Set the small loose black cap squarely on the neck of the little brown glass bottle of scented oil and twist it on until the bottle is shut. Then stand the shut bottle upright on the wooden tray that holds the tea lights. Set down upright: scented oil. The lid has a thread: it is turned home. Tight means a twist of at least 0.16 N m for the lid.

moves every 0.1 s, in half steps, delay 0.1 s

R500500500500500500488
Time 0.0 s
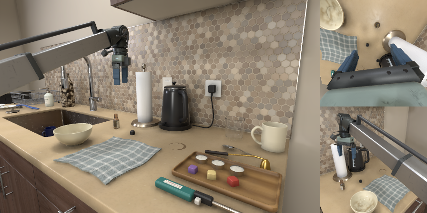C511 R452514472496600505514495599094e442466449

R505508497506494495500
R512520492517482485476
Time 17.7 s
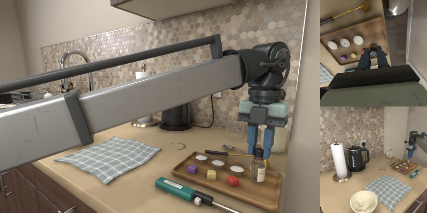C511 R561553355500600500576500434022e538500347

R500512500
R500510500
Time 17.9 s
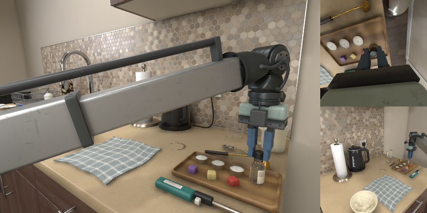C511 R561554355500600500576500434022e538502347

R500510500
R500510500
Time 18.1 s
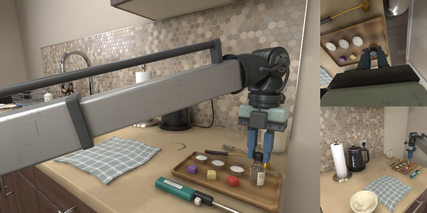C511 R561555355500600500576500434022e538503347

R500500500
hold
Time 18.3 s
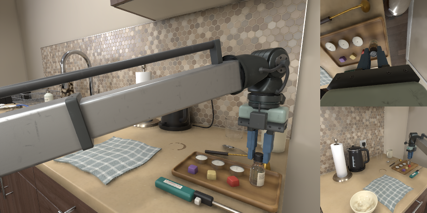C511 R561555355500600500576500434022e538503347

hold
hold
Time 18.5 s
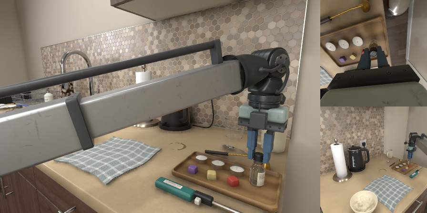C511 R561555355500600500576500434022e538503347

hold
hold
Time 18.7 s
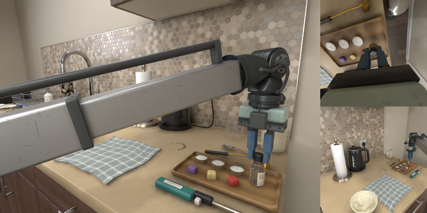C511 R561555355500600500576500434022e538503347

R500500500500500500526
hold
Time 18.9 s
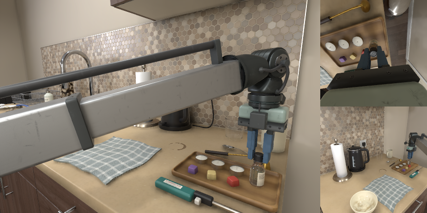C511 R561555355500600500576500434022e538503347

hold
hold
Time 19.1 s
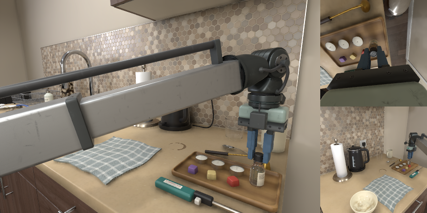C511 R561555355500600500576500434023e538503347

hold
hold
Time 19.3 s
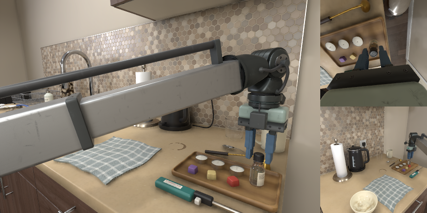C511 R561555355500600500576500434041e538503347

hold
hold
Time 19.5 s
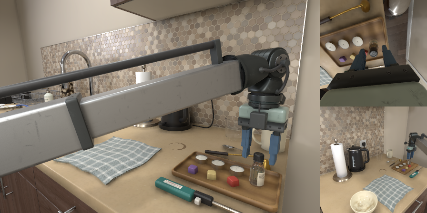C511 R561555355500600500576500434048e538503347

hold
R500482500501498497500
R497462499503498492500
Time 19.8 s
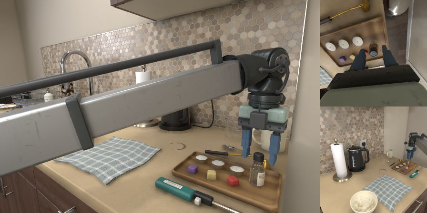C511 R561555355500600500576500434048e538503347

R487444495506500484500
R478432491508502476500
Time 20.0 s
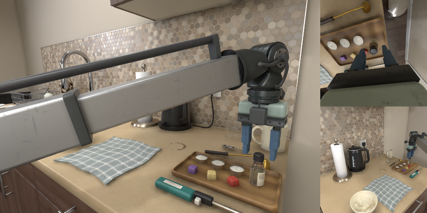C511 R560550355504600502576498435048e533497345

R467434487510500471500
R462442485511500468500
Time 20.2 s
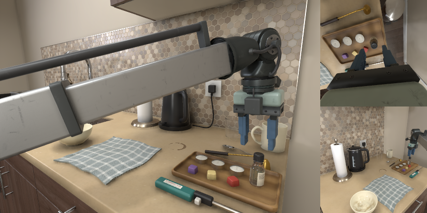C511 R558544354511599504575494435048e529493343

R462454485512500470500
R464462486511500472500
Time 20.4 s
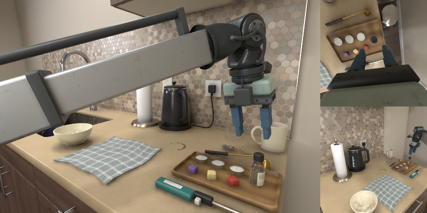C511 R554537353523597508574488434048e518489340

R475476490508500480500
R481484493507500486500
